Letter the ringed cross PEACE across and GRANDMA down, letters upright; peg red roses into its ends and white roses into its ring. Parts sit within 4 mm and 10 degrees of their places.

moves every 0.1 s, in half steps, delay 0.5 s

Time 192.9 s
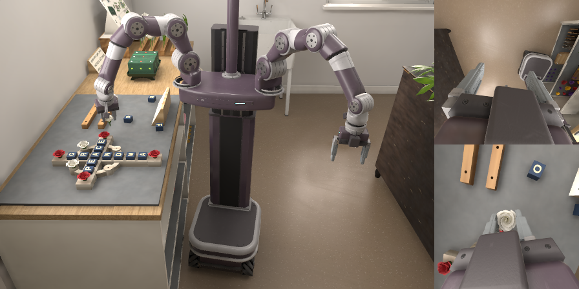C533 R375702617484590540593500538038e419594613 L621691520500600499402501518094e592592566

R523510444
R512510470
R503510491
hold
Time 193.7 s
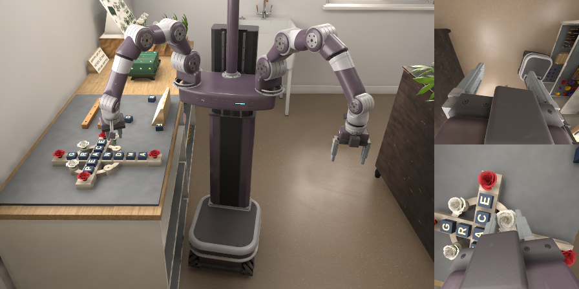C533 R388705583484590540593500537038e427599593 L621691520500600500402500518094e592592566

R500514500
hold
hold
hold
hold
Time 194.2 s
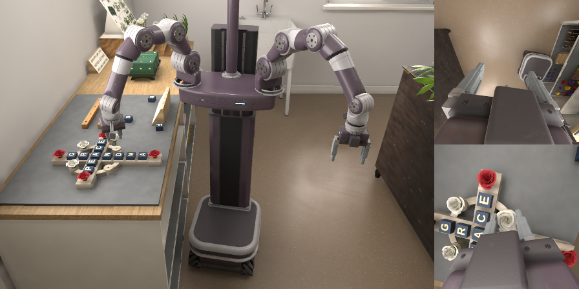C533 R388706583484591539593500537038e426600592 L621691520500600499402500518094e592592566

hold
hold
hold
hold
R501502503
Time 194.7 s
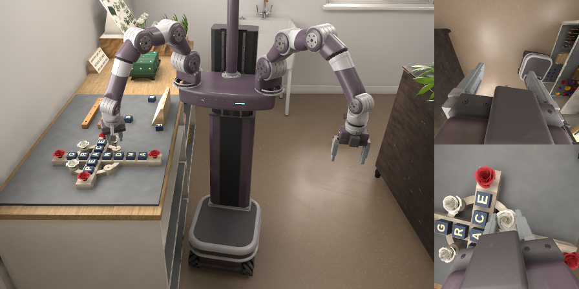C533 R388708583484591539593500537038e426601592 L621691520500600499402500518094e592592566

R502506501
R499508502
R498508506
R498508506
R499508504
hold
R501502503
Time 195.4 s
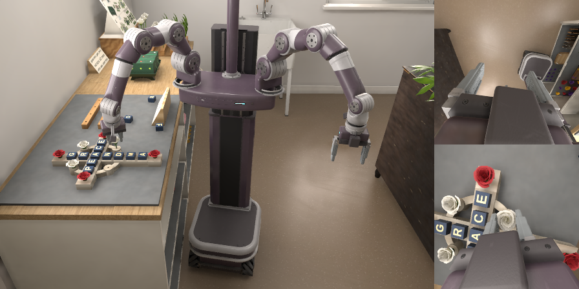C533 R388709583484591539593500537038e426602591 L621691520500600499402500518094e592592566

hold
hold
R500508500
R500516500
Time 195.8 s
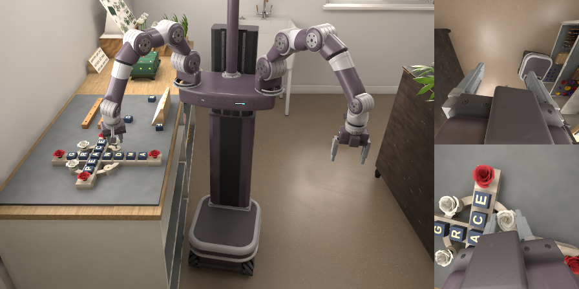C533 R388711584484591539593500537038e425603591 L621691520500600499402500518094e592592566

R500518500
R499516502500498500518
R501510503
hold
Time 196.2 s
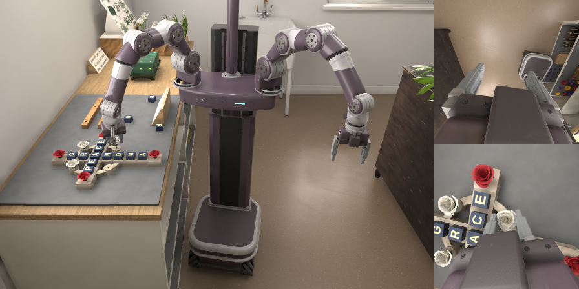C533 R388711584484591539593500537038e425604591 L621691520500600499402500518094e592592566

hold
R499494502
R499474502
R499454504
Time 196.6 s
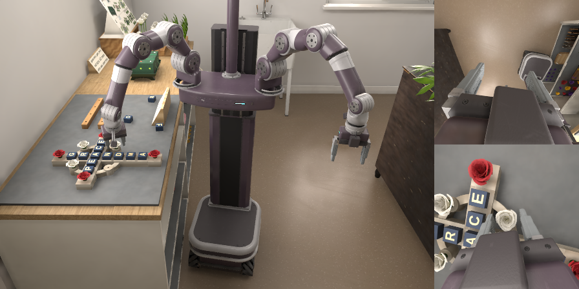C533 R388715583484591539592500538056e424606590 L621691520500600500402500518094e592592566

R491444516498498499500
R481446532498494499500
R467460556497488497500
R452476581497484497500
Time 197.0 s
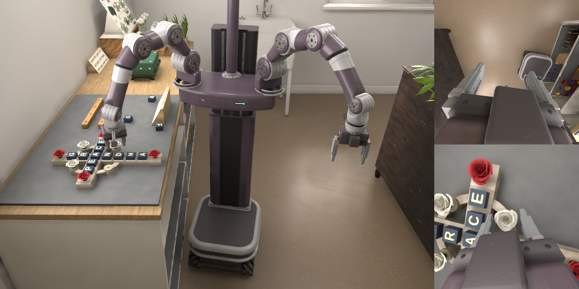C533 R388715583484591539592500538056e424607590 L621691520500600499402500518094e592592566

R444488599497480497500
R445496610497478497500
R447498615499476497500
R451498617499476497500
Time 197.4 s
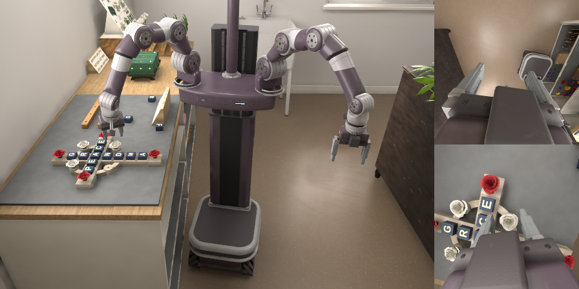C533 R385704588483591537591500541056e426598595 L621691520500600500402500518094e592592566

R455500616499478497500
R457500616498478499500
R461500620498478499500
R466498622498478499500
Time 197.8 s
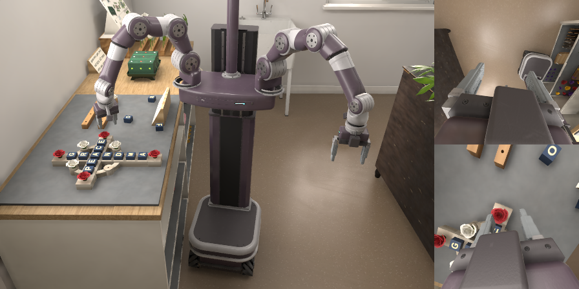C533 R373702609480593532584499555056e422593608 L621691520500600500402500518094e592592566

R470500623498478499500
R472500623500480500500
R478500623500480500500
R481498622499478502500
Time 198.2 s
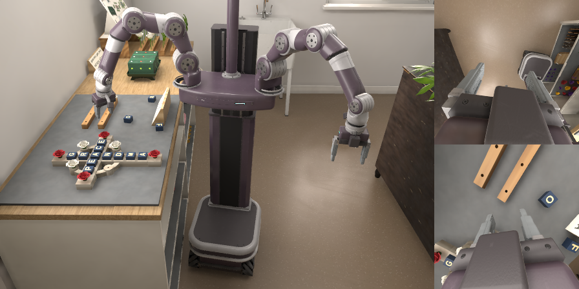C533 R364702634477594527573499568056e417591624 L621691520500600500402500518094e592592566

R486500620499480502500
R490500615501482503500
R493502611502482501500
R495502610500482500500
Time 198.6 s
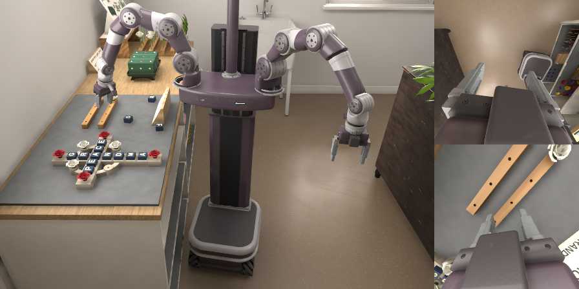C533 R358702660474594522562499578056e412591640 L621691520500600500402500518094e592592566

R499504599499484502500
R502506577501488503500
R503510547502492501500
R502510520
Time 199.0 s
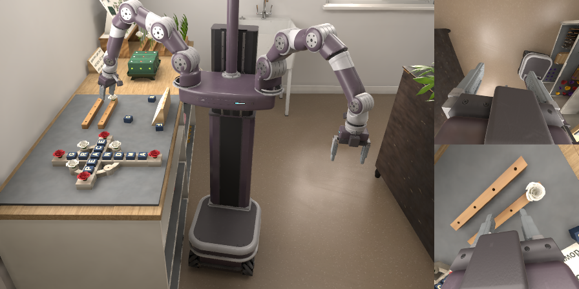C533 R356702685471594517550500587056e408590658 L621691520500600499402500518094e592592566

hold
R501502498
hold
hold
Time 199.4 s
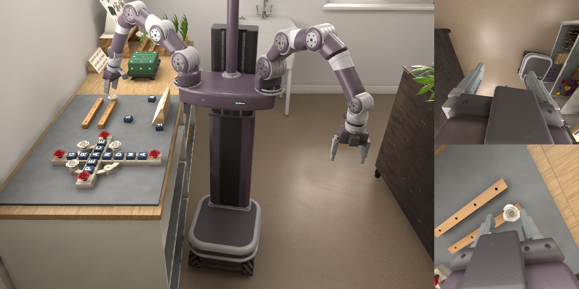C533 R356703703469594513540500591056e410594671 L621691520500600499402500518094e592592566

R502502501
R502516501
R504534501
R504546499
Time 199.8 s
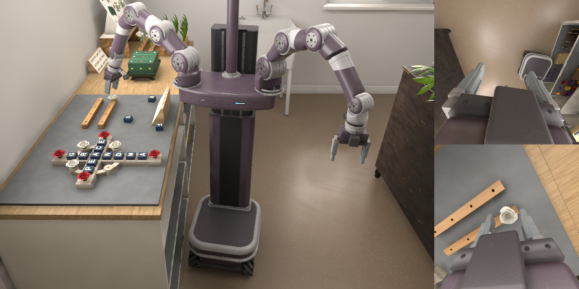C533 R356705704469594514540500592056e410596673 L621691520500600499402501518094e592592566

R503548499500500500497
R500530500
R502512501500500500497
hold
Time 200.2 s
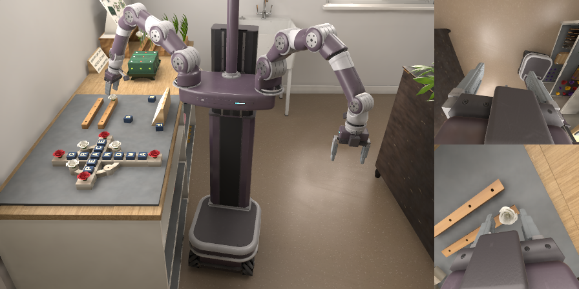C533 R356707705469594514540500592056e409597673 L621691520500600499402500518094e592592566

R501498498499500502497
R501498498
R500498500500500500497
hold
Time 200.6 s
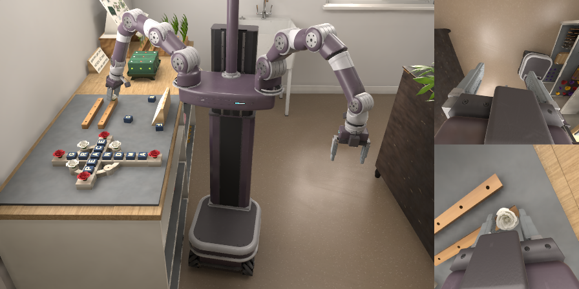C533 R356715705469594513540500592050e407604675 L620691520500600499402501518094e592592566

R500500500500500500497
hold
hold
hold
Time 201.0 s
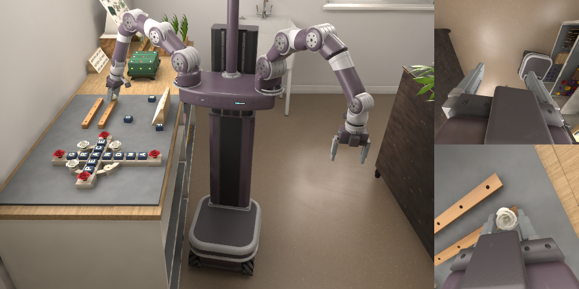C533 R356716705468594513540500592044e407604675 L621691520500600499402500518094e592592566

hold
R503484499500500500497
R503466499500500500496
R500450500
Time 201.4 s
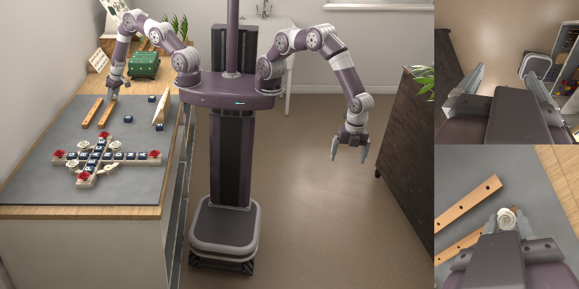C533 R356715705468594513540500592042e407604675 L621691520500600499402500518094e592592566

R499444496
R497450478
R493460451
R489470418
R487478393
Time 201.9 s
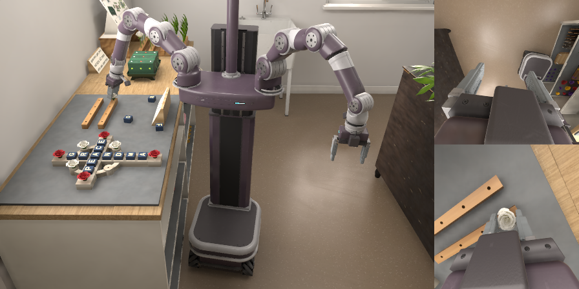C533 R356712705468594513540500592039e408601674 L621691520500600499402501518094e592592566

R488484376
R491488368
R495492368
R500494365
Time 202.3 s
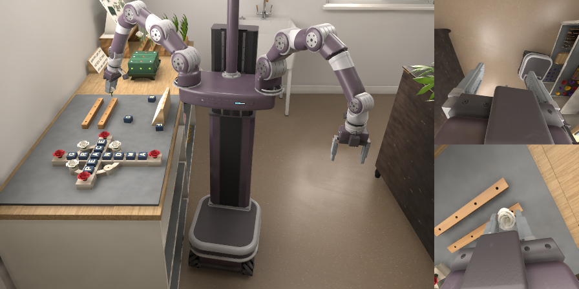C533 R356702700468594513540500592038e410593670 L621691520500600499402501518094e592592566

R508496366
R512498367e511498422
R516500368e509498423
R519502372
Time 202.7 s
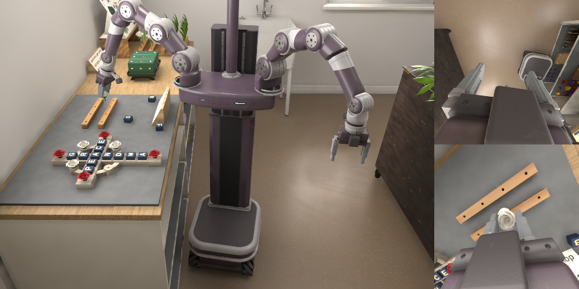C533 R353698675469594514540500592038e408587655 L621691520501600499402501518094e592592566

R522502370499498497500
R526500372
R531502373
R533502374
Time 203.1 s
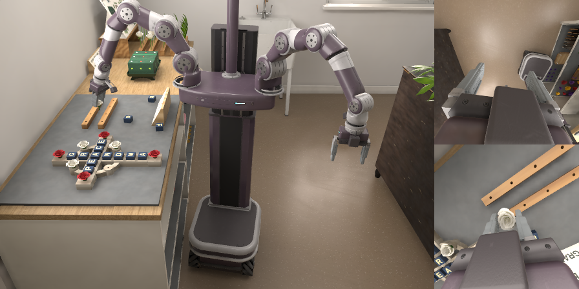C533 R353697646468594514540500592038e411586637 L621691520501600499402501518094e592592566

R538502373
R541502375
R545504378
R548506381500500500500
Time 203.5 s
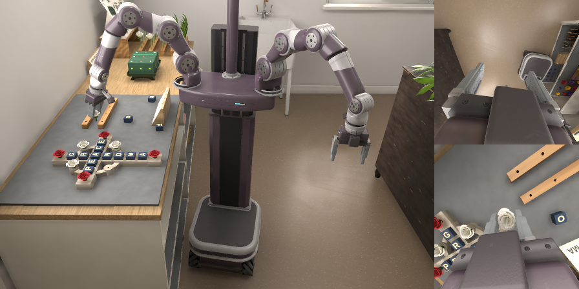C533 R358697618469594514539499592038e414586621 L621691520501600499402501518094e591592566

R554508381
R556508382498500499500
R558512389
R554516400
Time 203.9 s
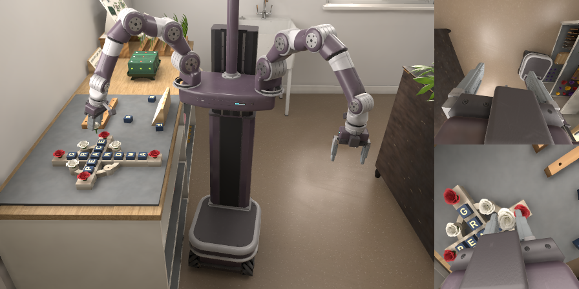C533 R365697591469594514539500592038e419588605 L621691520500600499402501518094e591592566

R544524424
R532528447
R517522474
R504512493
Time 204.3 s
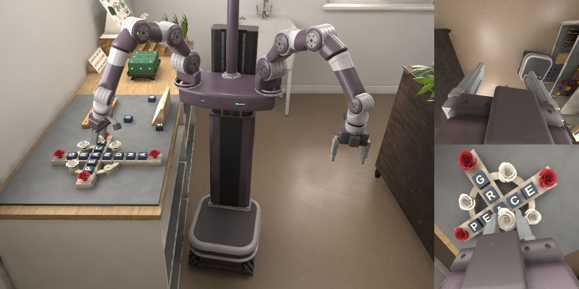C533 R376699565468594514540499592038e426593591 L621691520500600499402501518094e591592567

hold
R501502503
R501500503
hold
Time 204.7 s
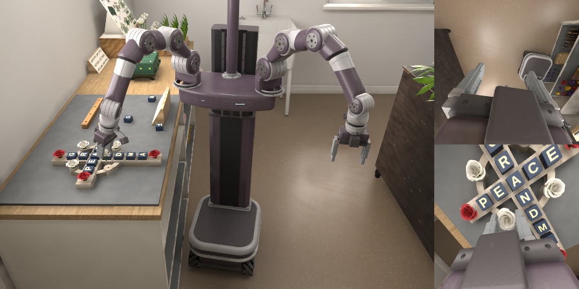C533 R386703548469594514540500592038e431600580 L621691520500600500402500518094e591592567

hold
hold
R499498504
hold
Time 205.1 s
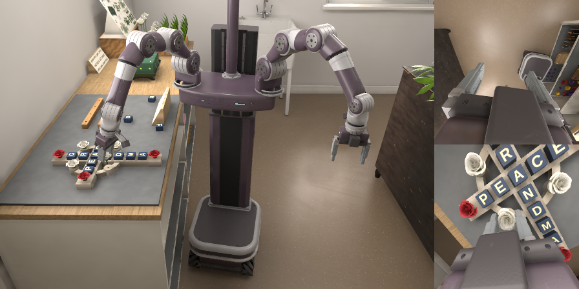C533 R386705547469594513540500592038e431601579 L621691520500600499402500518094e592592567

hold
hold
R499506502
R501514503
hold
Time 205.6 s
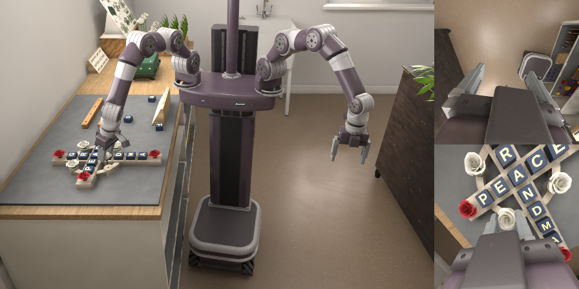C533 R386705547469594513540500592038e431601580 L621691520500600500402500518094e592592567

hold
hold
R499500502498500499500
R499500502
hold
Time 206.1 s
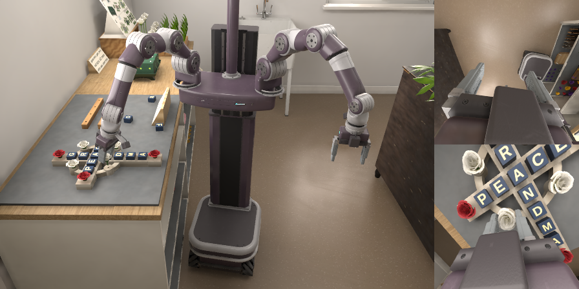C533 R387707547469594513540500592038e430602579 L621691520500600500402500518094e592592567

hold
hold
hold
hold
R501504503
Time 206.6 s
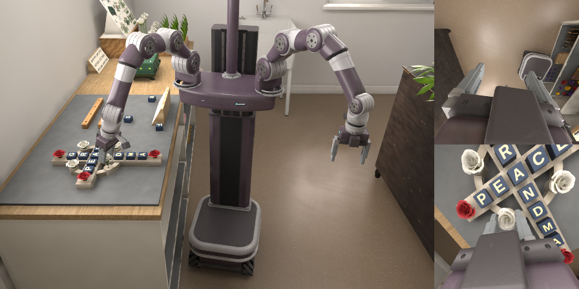C533 R387707547469594513540501592038e430602579 L621691520500600499402500518094e592592567

R502508501
R499510502499500502500
R497508503
R497508503500500500500
R499508504
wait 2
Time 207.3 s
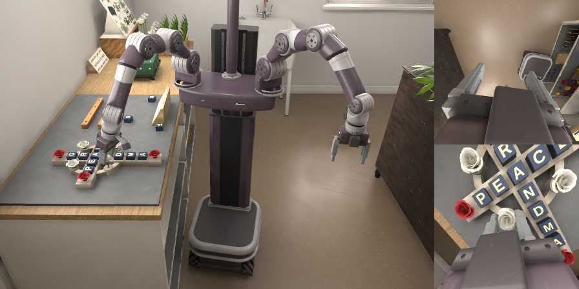C533 R387709547469594513540501592038e430603579 L621691520500600499402500518094e592592567

hold
R499508502
R502516501
R502520501
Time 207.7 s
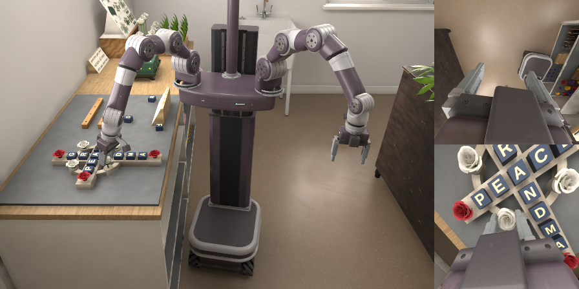C533 R386711547469594513540501592038e430605578 L621691520500600499402500518094e592592567

R499516502500500500518
R499508502
R499502502
hold
R499494502
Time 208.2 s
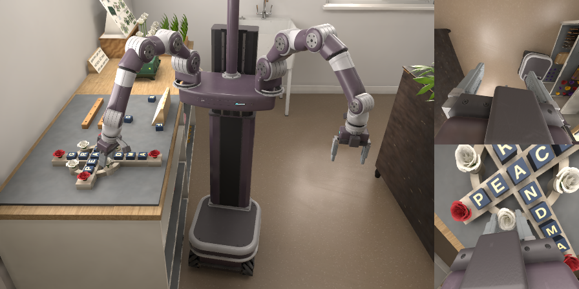C533 R387713547469594513540501592038e429606578 L621691520500600499402500518094e592592567

R499474502
R501448503
R509422511
R519406525500500500514
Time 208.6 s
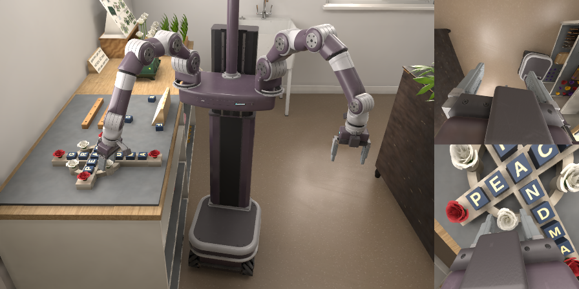C533 R387715547469594513540501592056e429608577 L621691520500600500402500518094e592592567

R534402543
R550408561
R557420569
R556432571
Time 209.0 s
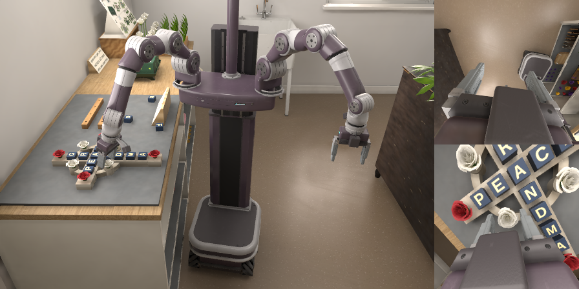C533 R386710547469594513540501592056e430604579 L621691520500600500402500518094e591592567

R546450559e535446547 Le501504498
R534468545
R517484525
hold
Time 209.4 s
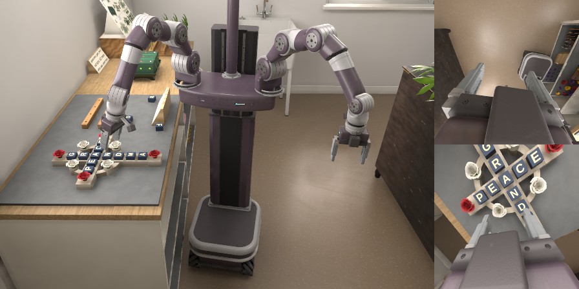C533 R394690555468594512539502592070e438586589 L621691520500600500402500518094e592592567

hold
hold
hold
R501498504
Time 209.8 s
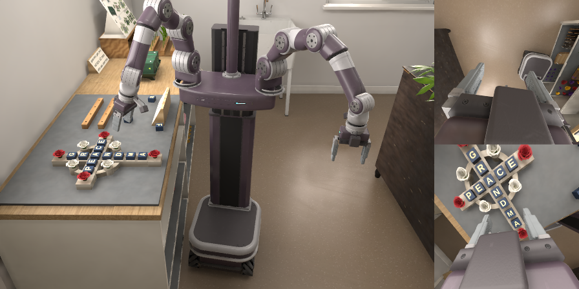C533 R404679567468594512539502592070e446574600 L621691520500600500402500518094e591592567

hold
hold
hold
hold
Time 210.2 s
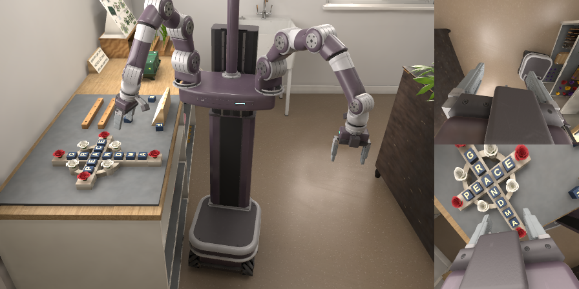C533 R404678568468594513540501592070e446574601 L621691520500600500402500518094e591592567

hold
hold
hold
hold
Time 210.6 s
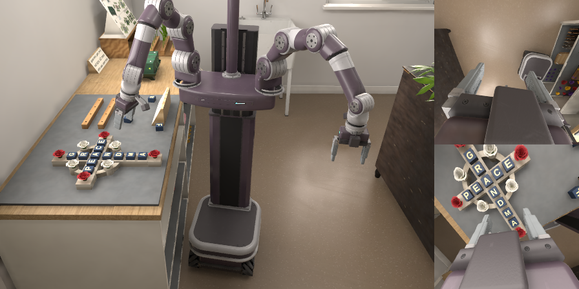C533 R405678568469594513540501592070e446573601 L621691520500600499402500518094e591592567

hold
hold
hold
hold
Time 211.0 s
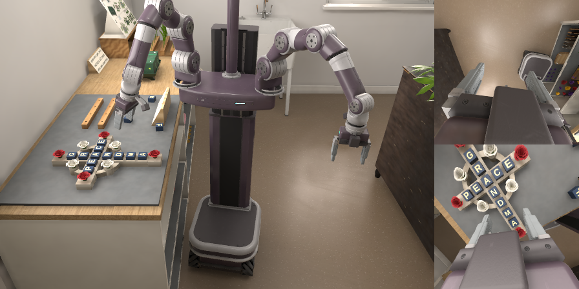C533 R405678568469594513540501592070e446573601 L621691520500600500402500518094e591592567

hold
hold
hold
hold
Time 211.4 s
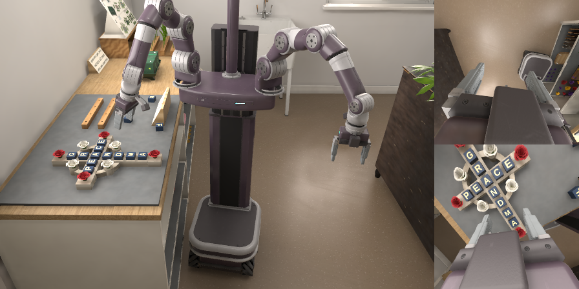C533 R405678568469594513540501592070e446573601 L621691520500600500402500518094e591592567

done
